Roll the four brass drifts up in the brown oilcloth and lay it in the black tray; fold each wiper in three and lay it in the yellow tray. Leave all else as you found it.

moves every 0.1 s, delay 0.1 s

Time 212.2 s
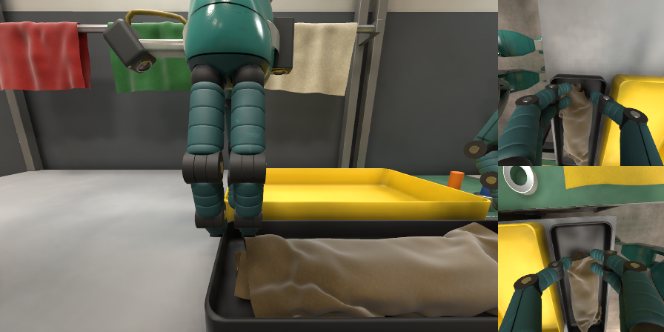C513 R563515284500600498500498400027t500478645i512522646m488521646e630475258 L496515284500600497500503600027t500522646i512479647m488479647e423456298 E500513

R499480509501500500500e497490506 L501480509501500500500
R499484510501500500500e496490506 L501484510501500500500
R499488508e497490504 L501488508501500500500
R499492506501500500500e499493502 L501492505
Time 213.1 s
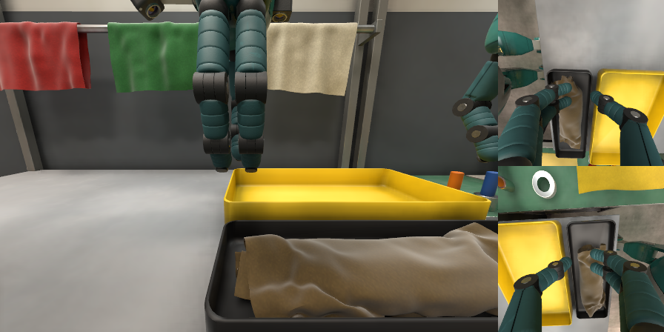C513 R562506289500600500500500400027t500478645i512522646m488521646e628467261 L497506289500600499500501600027t500522646i512479647m488479647e423450296 E500513

R500488509501505507500 L499488509502495494500t500505500i500495500
R499482514502508510500i500504500 L499481514502492491500t500504500i500496500m500496500
R499478518503509512500 L499477518502491488500
R500476520503510512500 L498476521503490487500
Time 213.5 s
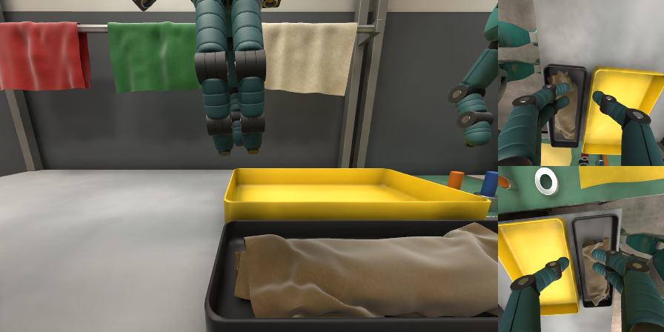C513 R562501292491600502493502400035t500473645i512525646m488526646e630465258 L497501292508600502494499600035t500527646i512475647m488475647e418449295 E500513

R500477521503510513500 L498476521503490487500
R500478522503510513500 L499476522503490487500
R500478523503510513500 L499477522503490487500
R500479523503510513500 L499478523503490487500
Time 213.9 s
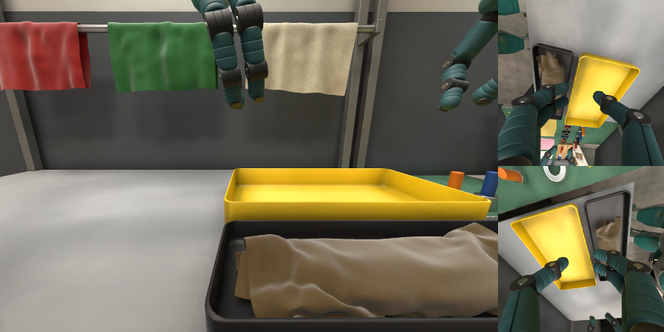C513 R561490303471595510476503403036t500473645i512526646m488526646e632463253 L497489303528595510477497597036t500527646i512474647m488474647e406448290 E500513

R500479524503510513500 L499478524503490487500
R500480524503510513500 L499478525503490487500
R500480525503510513500 L499479525503490487500
R500481527505510512500 L499479527505490487500e487500492
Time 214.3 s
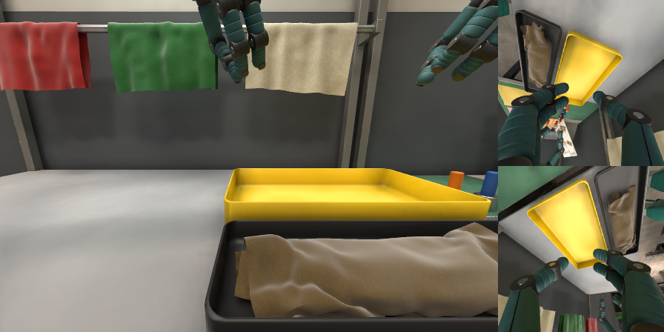C513 R561481313456588519462501408036t500473645i512526646m488526646e632463253 L496479313544588519462499592036t500527646i512474647m488474647e400449287 E500513

R500481529507510512500 L500479528507491488500e489497492
R500480530508509512500 L500479529508491488500e492499494
R500480530509509511500 L500479530508491488500e494502496
R499482532509510511500 L500480532508491488500
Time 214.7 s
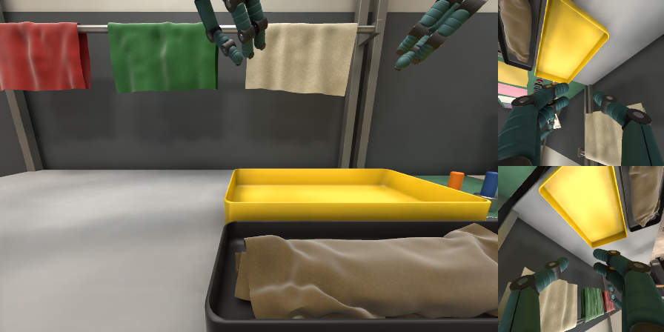C513 R561473324446578532450501413036t500473645i512526646m488526646e632464253 L497471324554578532451498587036t500527646i512474647m488474647e397449285 E500513

R500482533508510511500 L501480533508491488500
R500483534508509512500 L501481534508491489500
R500483535509509512500 L501481535508491489500
R500485533508508510500 L501484532508492489500
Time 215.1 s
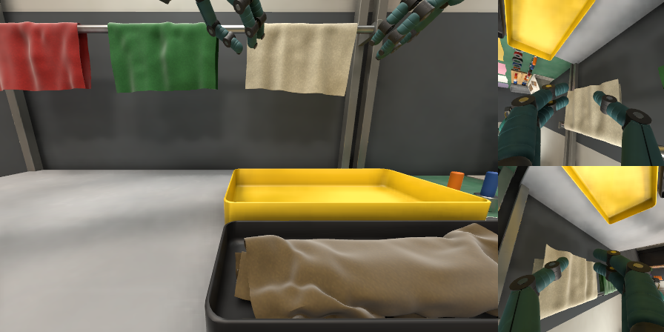C513 R560465339439563548439501421036t500473645i512526646m488526646e631466257 L497462339561563548439498579036t500527646i512474647m488474647e396450285 E500513

R499487529507507509500 L501486528507493491500
R499491522505506507500 L501489522505494493500
R500495515503504505500 L501493515503496495500
R501497507502502502500 L501497508502498497500
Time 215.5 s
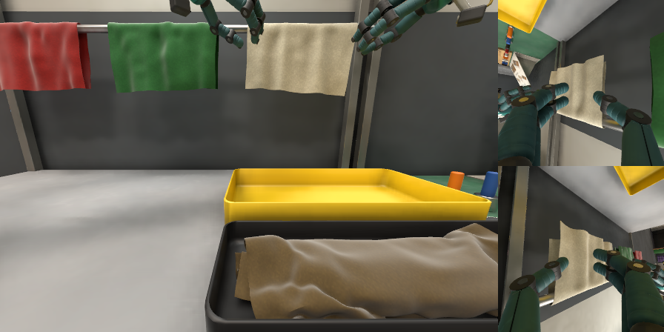C513 R560459351437549560431500428036t500473645i512526646m488526646e628470261 L497456352563550560431500572036t500527646i512474647m488474647e398453286 E500513

R500499502 L500499502
hold
hold
hold
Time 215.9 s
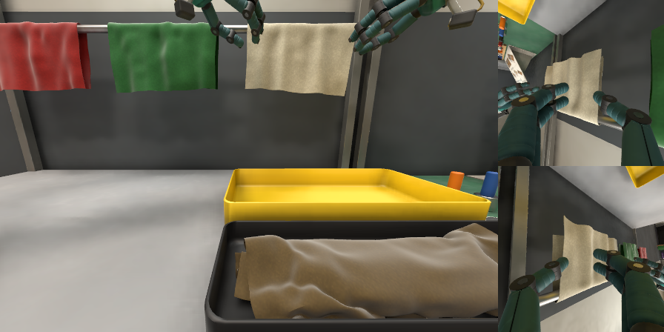C513 R560458353438547562429500429036t500473645i512526646m488526646e628470262 L497455354563547562430500571036t500527646i512474647m488474647e398453287 E500513

hold
R500500503501500501500 L500500502501500500500
R500501505502500502500 L500500504502500499500
R500501508502500503500 L501500506502500497500
R501501511503500503500 L501499508503500497500
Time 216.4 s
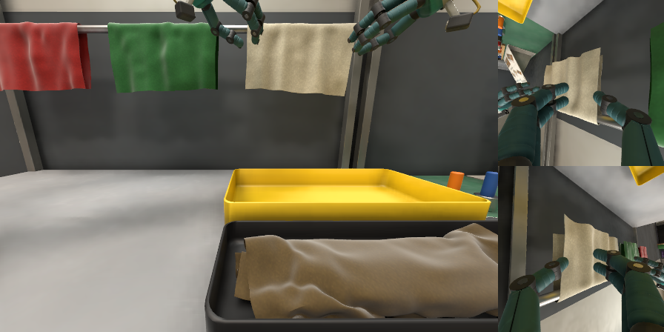C513 R560458355437545563429500429036t500473645i512526646m488526646e628472262 L497455355563545563430500571036t500527646i512474647m488474647e398454287 E500513

R501501513503501503500 L501499510503500497500
R500502513503501503500 L501500511503500497500
R497501512502500502500 L502501512
R496500511 L504500511501500499500
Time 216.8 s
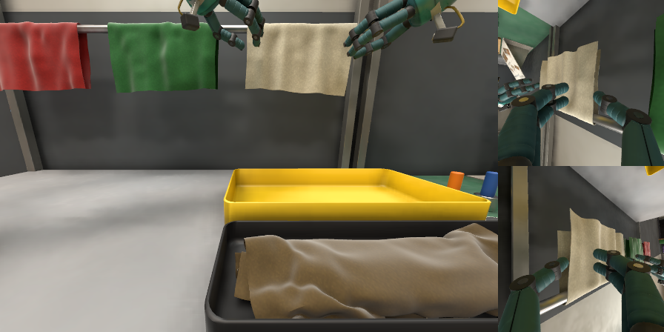C513 R560459360435539565429500430036t500473645i512526646m488526646e626474265 L498455359565540564430500571036t500527646i512474647m488474647e399457288 E500513

R492499506 L508499506
R489500502 L511500502e508496504
R489500500 L511500500
R490500500 L510500500
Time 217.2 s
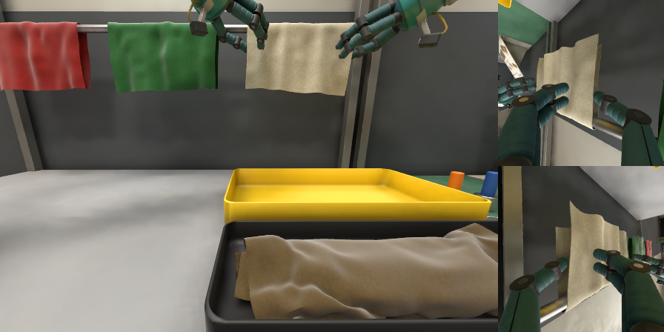C513 R556459363435539565429500429036t500473645i512526646m488526646e624475268 L502455362565539565430500571036t500527646i512474647m488474647e402456290 E500513

R492499500 L507499500
R495500500 L505500500
R498500500
hold
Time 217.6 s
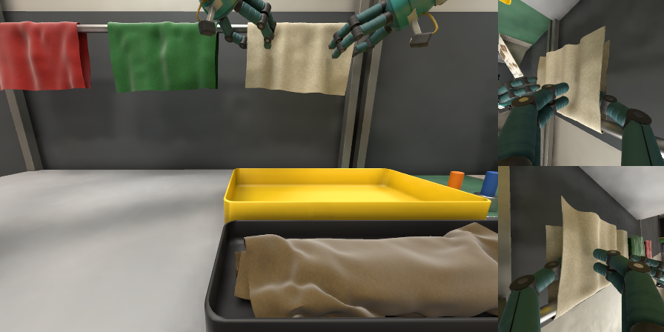C513 R553458363435539565429500430036t500473645i512526646m488526646e623474269 L505454362565539565430500571036t500527646i512474647m488474647e404456291 E500513

hold
hold
hold
hold
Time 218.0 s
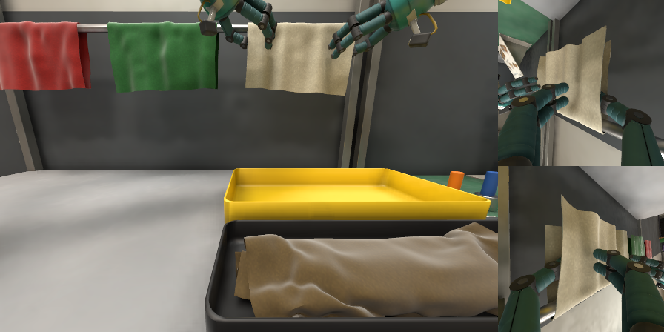C513 R553458363435539565429500430036t500473645i512526646m488526646e623474269 L505454362565539565430500571036t500527646i512474647m488474647e404456291 E500513

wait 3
R502500501t500505500i500495500m500495500 L498500502t500495500i500505500m500505500
R504500503 L496500504
R505500504t500505500 L495500504t500495500i500505500m500505500
R504500504t500505500i500495500m500495500 L495500504t500495500i500505500m500505500
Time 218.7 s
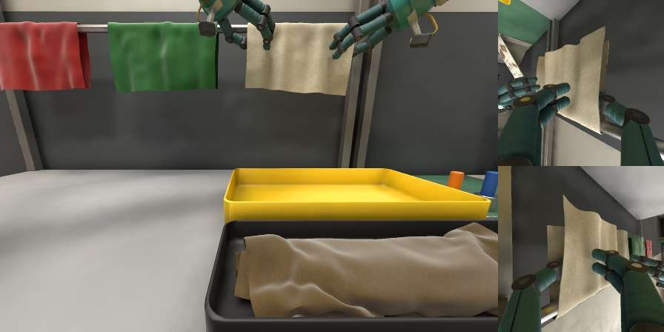C513 R555458364435539565429500430028t500477645i512522646m488522646e623474269 L503454363565539565430500571028t500523646i512478647m488478647e404456290 E500513

R504500504t500505500i500495500m500495500 L495500504t500495500i500505500m500505500
R504500504t500505500i500495500m500495500 L495500504t500495500i500505500m500505500
R503500503t500505500i500495500m500495500 Lt500495500i500505500m500505500
Rt500505500i500495500m500495500 Lt500495500i500505500m500505500
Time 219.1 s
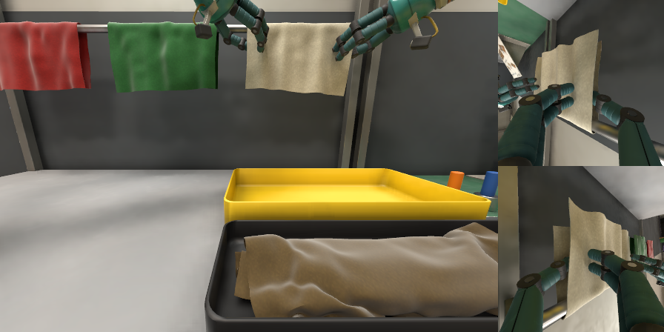C513 R556458365435539565429500429019t500482645i512518646m488518646e622474270 L502454364565539565430500571018t500518646i512483647m488482647e403456290 E500513

Rt500505500i500495500m500495500 Lt500495500i500505500m500505500
Rt500505500i500495500m500495500 Lt500495500i500505500m500506500
Rt500505500i500495500m500495500 Lt500495500i500505500m500506500
Rt500505500i500495500m500495500 Lt500495500i500505500m500506500
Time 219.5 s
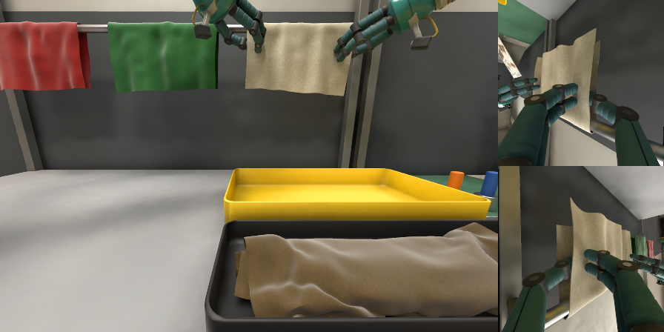C513 R556458365435539565429500429007t500488645i512512647m488512647e622475270 L501454364565539565430500571007t500512646i512488647m488488647e403456290 E500513

Rt500505500i500495500m500495500 Lt500495500i500505500m500506500
Rt500505500i500495500m500495500 Lt500495500i500506500m500506500
Rt500505500i500495500m500495500 Lt500494499i500506499m500507499
Rt500505500i500494500m500495500 Lt500498499i500508499
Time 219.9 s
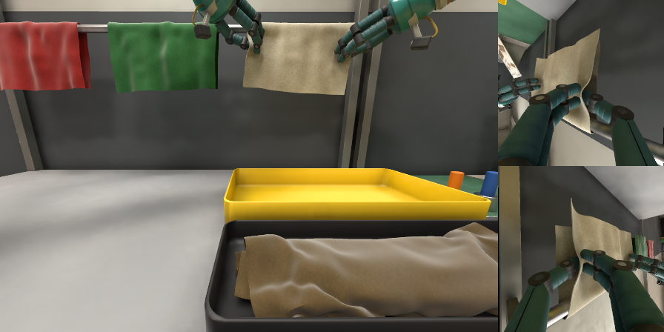C513 R556458365435539565429500430000t500493646i512507647m488507647e622475270 L501454364565539565430500571000t500508647i512492648m488493648e403456290 E500513

Ri500493499m500494499 Lt500495498i500505498
Rt500506498i500494498m500495498 Lt500491496i500507497m500508496
Rt500510495i500491496m500492496 Lt500488495i500507496m500509496
R500498497t500516492i500487494m500488494 L500500497t500484493i500511495m500513494
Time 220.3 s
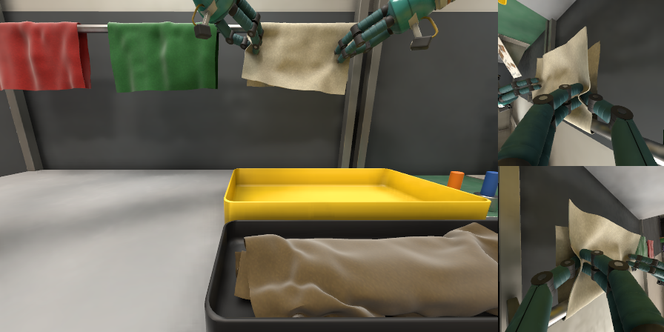C513 R556458365435539565429500430000t500493647i512506649m488505648e622475270 L501454364565539565430500571000t500508647i512495648m488495648e403456290 E500513

R501495491t500522488i500483491m500483492 L500499491t500479488i500516492m500517491
R502492484t500522487i500482490m500482491 L500498483t500479488
R502489477 L501497476i500516492m500517491
R502489473i500482491 L501497472
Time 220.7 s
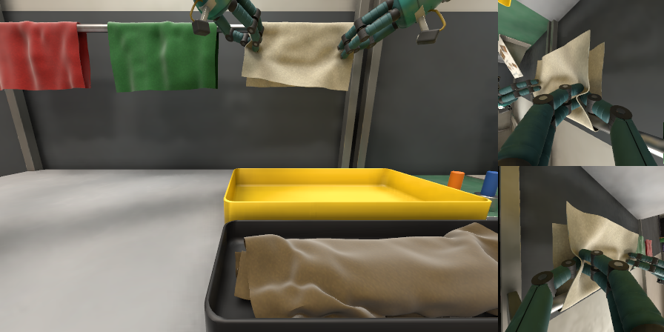C513 R556454363435539565430500429000t500495646i512505648m488504647e625471270 L501452361565539565429500570000t500506646i512496647m488496647e401453289 E500513

R501491471t500521488 L500497471499500501500
R500494471499500499500 L500497472e492492493
R500495471 L500495472499500501500e492489492
R500496471499499499500 L500496472
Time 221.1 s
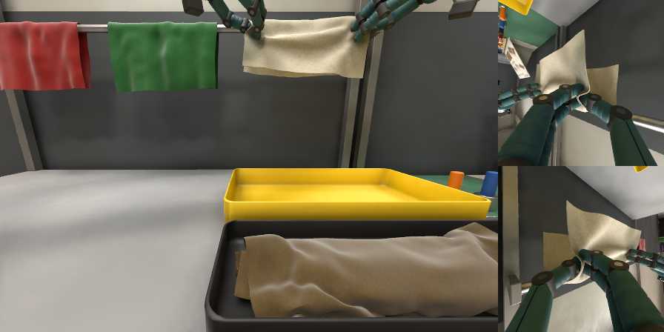C513 R557452348436540565429500430000t500496646i512505648m488504647e631468256 L502453347565540565429500571000t500506646i512496647m488496647e397452285 E500513

R500496470499499499500 L500496472499500501500
R500498470498500499500 L500498472498500501500
R500499471498500499500 L500498472
R500501471 L500501472499501501500
